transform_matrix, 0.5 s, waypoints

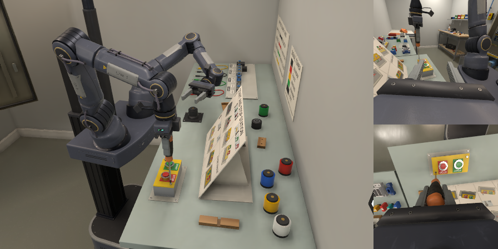R 425 -329 217, 0 0 -100, -16 99 0, 32. L 386 12 230, -25 -97 -8, -97 25 0, 56. Base. Camera 757 -1015 769, -31 80 -52, 94 33 -4
right matrix: -0.987 -0.158 -0.002 0.425 -0.158 0.987 -0.003 -0.329 0.003 -0.003 -1.000 0.217; gripper: 0.032
left matrix: -0.021 -0.969 -0.245 0.386 -0.078 0.246 -0.966 0.012 0.997 -0.001 -0.080 0.230; gripper: 0.056
base: 0.000 0.000 0.000

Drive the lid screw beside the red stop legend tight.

right matrix: -0.333 -0.943 0.003 0.422 -0.943 0.333 0.003 -0.328 -0.004 -0.002 -1.000 0.218; gripper: 0.000
left matrix: -0.022 -0.969 -0.245 0.386 -0.077 0.246 -0.966 0.012 0.997 -0.002 -0.080 0.230
